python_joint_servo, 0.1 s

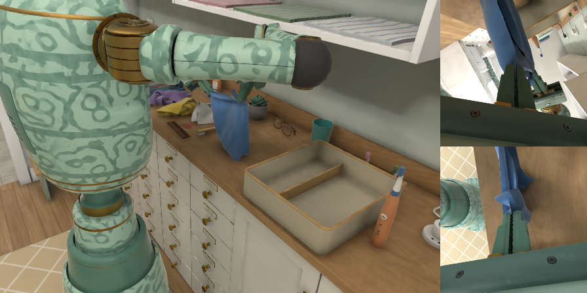R joints 95 47 -95 113 -101 74 -52, 427 -111 224, 0 43 -90, 100 7 4, 2. L joints 24 18 -14 102 119 -103 -71, 430 60 184, -4 -93 -37, 73 -28 63, 2. Torso joints 389. Base. Camera -200 -851 600, 52 70 -49, 81 -58 3
right.servo_j([1.660, 0.826, -1.653, 1.977, -1.761, 1.289, -0.915])
right.gripper.move(0.002)
left.servo_j([0.423, 0.307, -0.247, 1.772, 2.079, -1.803, -1.234])
left.gripper.move(0.002)
torso.move(0.389)
base.move(0.000, 0.000, 0.000)

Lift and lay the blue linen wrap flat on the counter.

right.servo_j([1.664, 0.827, -1.655, 1.978, -1.764, 1.295, -0.914])
right.gripper.move(0.001)
left.servo_j([0.422, 0.312, -0.244, 1.767, 2.087, -1.807, -1.240])
